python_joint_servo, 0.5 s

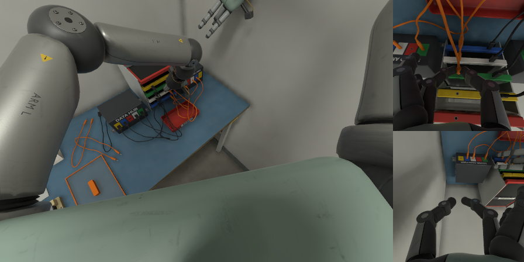R joints 120 28 -125 60 -53 34 5, 773 -232 358, 38 29 -88, -62 78 -1, 9, tips 0 -14 145, 23 102 129, 0 13 146, -23 98 133. L joints 102 -9 -124 70 -71 -11 109, 676 10 135, 51 27 -82, -48 88 -1, 3, tips 0 11 144, 23 -78 145, 0 -9 146, -23 -83 143. Torso joints 791. Base. Camera 121 -14 659, 47 -9 -88, -19 -98 0
right.servo_j([2.101, 0.483, -2.174, 1.049, -0.926, 0.589, 0.094])
right.gripper.move(0.009)
right.move_thumb(0.000, -0.014, 0.145)
right.move_index(0.023, 0.102, 0.129)
right.move_middle(0.000, 0.013, 0.146)
right.move_ring(-0.023, 0.098, 0.133)
left.servo_j([1.773, -0.156, -2.160, 1.215, -1.233, -0.193, 1.899])
left.gripper.move(0.003)
left.move_thumb(0.000, 0.011, 0.144)
left.move_index(0.023, -0.078, 0.145)
left.move_middle(0.000, -0.009, 0.146)
left.move_ring(-0.023, -0.083, 0.143)
torso.move(0.791)
base.move(0.000, 0.000, 0.000)

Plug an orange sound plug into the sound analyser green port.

right.servo_j([2.099, 0.480, -2.175, 1.045, -0.926, 0.591, 0.093])
right.move_index(0.023, 0.103, 0.129)
right.move_middle(0.000, 0.014, 0.146)
right.move_ring(-0.023, 0.102, 0.129)
left.servo_j([1.768, -0.151, -2.166, 1.197, -1.223, -0.190, 1.878])
left.gripper.move(0.000)
left.move_thumb(0.000, -0.002, 0.138)
left.move_middle(0.000, 0.014, 0.134)
left.move_ring(-0.023, -0.088, 0.140)
